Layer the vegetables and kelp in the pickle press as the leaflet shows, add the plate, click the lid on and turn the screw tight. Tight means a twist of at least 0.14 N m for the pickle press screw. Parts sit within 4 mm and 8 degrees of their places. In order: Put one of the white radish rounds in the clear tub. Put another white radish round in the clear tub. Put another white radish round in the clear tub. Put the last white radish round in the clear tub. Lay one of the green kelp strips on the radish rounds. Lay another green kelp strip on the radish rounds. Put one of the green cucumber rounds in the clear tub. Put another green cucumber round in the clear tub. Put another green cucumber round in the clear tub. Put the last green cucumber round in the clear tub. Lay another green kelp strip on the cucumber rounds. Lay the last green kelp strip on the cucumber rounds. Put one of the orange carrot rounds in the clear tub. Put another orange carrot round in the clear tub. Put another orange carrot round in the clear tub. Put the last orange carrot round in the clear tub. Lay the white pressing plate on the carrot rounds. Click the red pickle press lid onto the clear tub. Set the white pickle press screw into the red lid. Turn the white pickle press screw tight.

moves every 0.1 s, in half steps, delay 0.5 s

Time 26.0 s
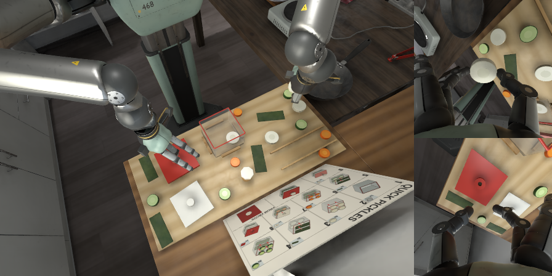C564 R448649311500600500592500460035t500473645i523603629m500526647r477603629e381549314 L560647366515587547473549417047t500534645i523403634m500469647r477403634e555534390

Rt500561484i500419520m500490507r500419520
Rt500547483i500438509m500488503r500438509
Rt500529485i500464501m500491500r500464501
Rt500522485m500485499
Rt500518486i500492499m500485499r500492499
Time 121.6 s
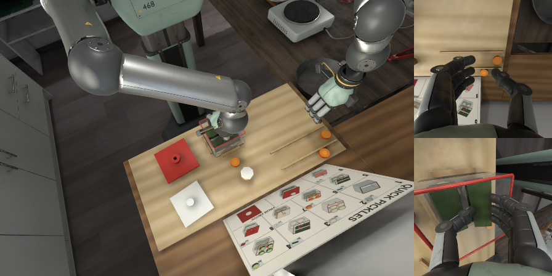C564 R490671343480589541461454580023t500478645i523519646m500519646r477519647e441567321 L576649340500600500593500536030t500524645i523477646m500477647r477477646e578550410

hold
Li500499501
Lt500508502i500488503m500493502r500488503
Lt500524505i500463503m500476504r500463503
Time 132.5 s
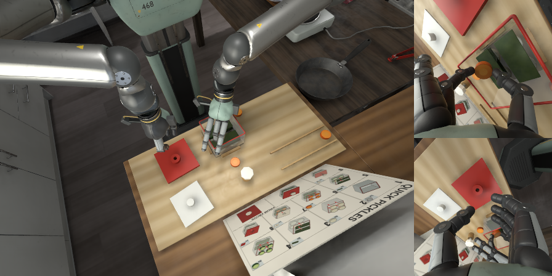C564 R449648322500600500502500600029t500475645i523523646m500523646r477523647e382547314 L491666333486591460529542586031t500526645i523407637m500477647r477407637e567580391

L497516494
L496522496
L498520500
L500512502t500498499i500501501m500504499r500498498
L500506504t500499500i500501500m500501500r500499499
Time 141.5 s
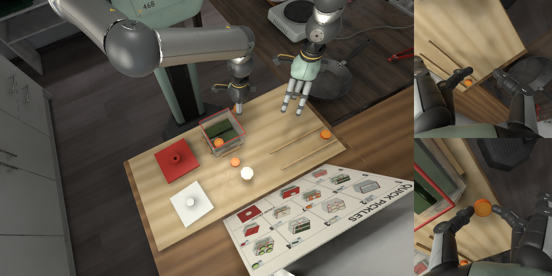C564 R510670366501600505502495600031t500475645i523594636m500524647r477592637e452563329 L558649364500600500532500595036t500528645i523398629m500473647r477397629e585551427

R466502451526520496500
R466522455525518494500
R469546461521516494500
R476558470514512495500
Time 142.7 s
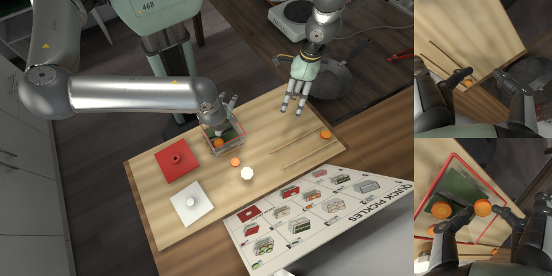C564 R495665345513591540528458586031t500475645i523593637m500524647r477592638e417571312 L558649364500600500532500595036t500528645i523398629m500473647r477397629e585551428

R497508508
R497518512
R497524510
R498522504500500500500t500503499i500499501m500495498
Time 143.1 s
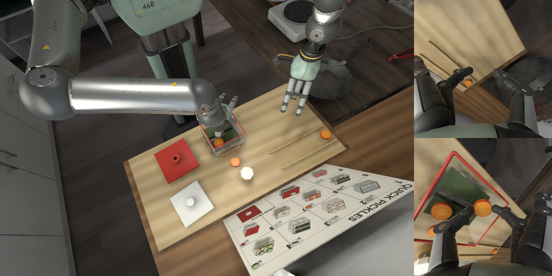C564 R495665345514591540528458586031t500475645i523593637m500524647r477592638e416571312 L558649364500600500532500595036t500528645i523398629m500473647r477397629e585551427

R498514502t500501500i500499500m500498500
Rt500499500i500500499m500501500
Ri500501499
Rt500499500m500501500
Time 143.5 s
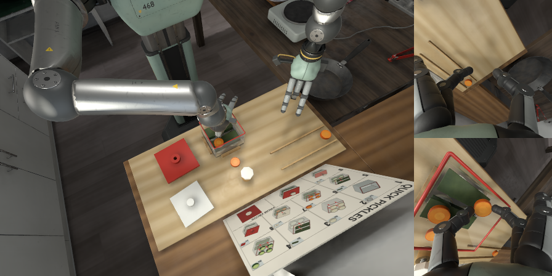C564 R495669347513591540528458586031t500475645i523593637m500524647r477592638e417574312 L558649364500600500532500595036t500528645i523398629m500473647r477397629e585551427

Rt500499500i500501500m500501500
Rt500498500m500502500
Rr500501500
Ri500504497r500506496
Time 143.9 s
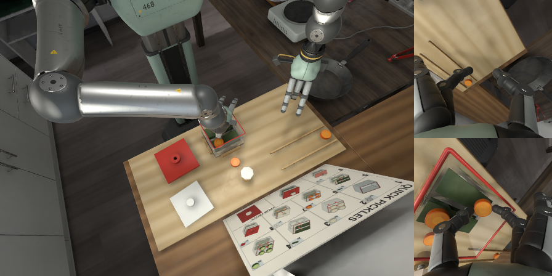C564 R495671347513591540528458586033t500474645i523592637m500525647r477592638e418575312 L558649364500600500532500595036t500528645i523398629m500473647r477397629e585551427

Ri500507495r500508494
Ri500507494r500507494
Ri500505495m500499500r500506495
Ri500504496
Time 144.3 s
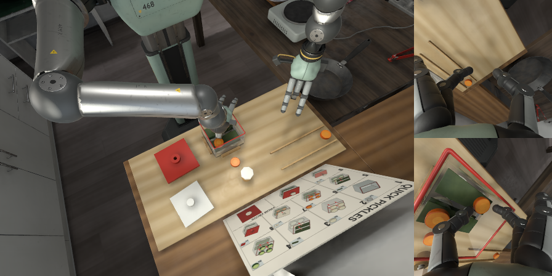C564 R495671347513591540528458586037t500472645i523593637m500527647r477593637e418575312 L558649364500600500532500595036t500528645i523398629m500473647r477397629e585551427

Ri500502498
Rr500501499
R498496500 L500498500t500502500m500499500
R498486500i500505495e506486499 L509498493500502500500t500505500m500496500
R498470500m500501500 L522498482500504500500
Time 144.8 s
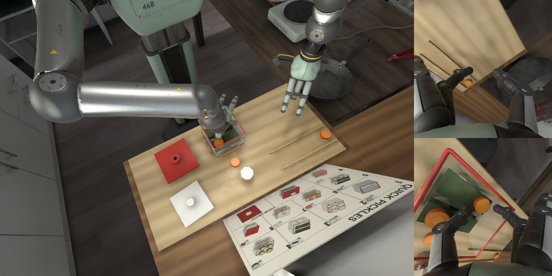C564 R495671347513591540528458586037t500472645i523598633m500527647r477601631e418575312 L558649364500600500532500595036t500528645i523398629m500473647r477397629e585551427

R499446494498506502500t500496500m500504500 L545498464498508500500
R501426482494516503500m500505500 L564500449498512502500
R507426460487530507500 L575506440498514502500
R513440439481546510500 L577516438496514502500
R518468425479558514500 L573534442496514500500e482516446
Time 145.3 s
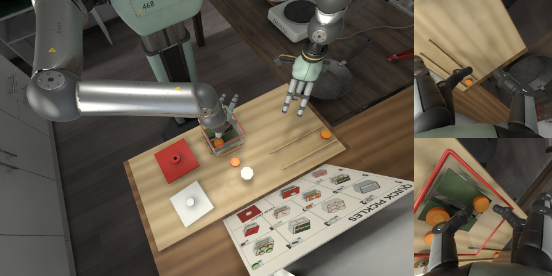C564 R496668347513591540528458586036t500472645i523597634m500526647r477602629e418572312 L561649362500600500533500594042t500531645i523398629m500471647r477397629e584550427

R521498419476562518500 L567552447496514500500e479528438
R521526419478562520500 L558570453496512500500
R520544425482558521500 L547576462498508500500e482560446
R515562437486548519500 L528560478498504500500e487550463
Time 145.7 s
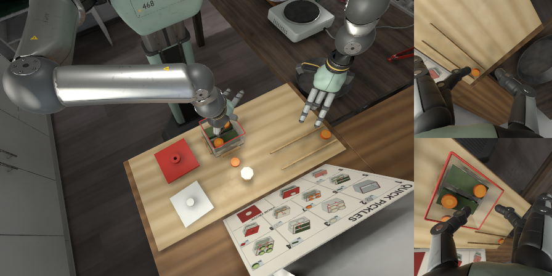C564 R498653338516595528549467581044t500468645i523598633m500531647r477603629e415563312 L577651349498600499543502590045t500533645i523398629m500470647r477397629e583552420

R512566453491536515500 L509536493498502500500e490534479
R504552476493520507500 L500514500e495516490
R499532492496508502500 L496504502
R496514498498502500500
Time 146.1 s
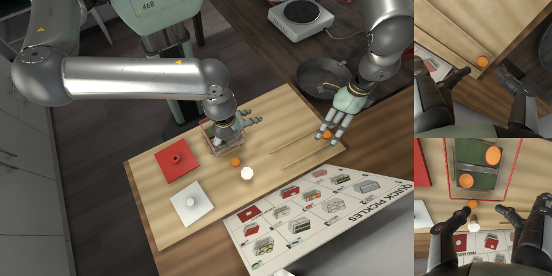C564 R502657320510599507584487553045t500468645i523598633m500531647r477603629e425563315 L591665339498600498550503586045t500533645i523398629m500470647r477397629e579561408

R496506500
R498502502500500500500
L498500502
hold
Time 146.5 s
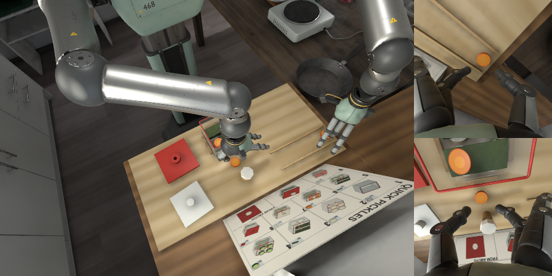C564 R504669312503600502593496537045t500468645i523598633m500531647r477603629e433570318 L593670338498600497551503586045t500533645i523398629m500470647r477397629e578565406

hold
hold
hold
R496510500
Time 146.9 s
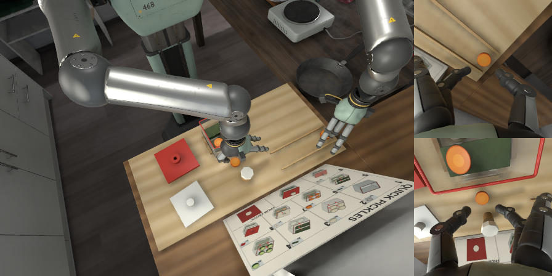C564 R504670312503600502593496537045t500468645i523598633m500531647r477603629e434570318 L593671338498600497551504586045t500533645i523398629m500470647r477397629e578565406

R496524500
R498542502
R498552502e515528509
R498546502
R498530502
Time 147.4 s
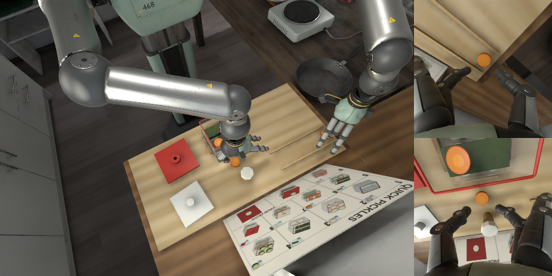C564 R504671312503600501593496537045t500468645i523598633m500531647r477603629e434571318 L593670338498600497551504586045t500533645i523398629m500470647r477397629e578565406

R496514502
hold
hold
hold
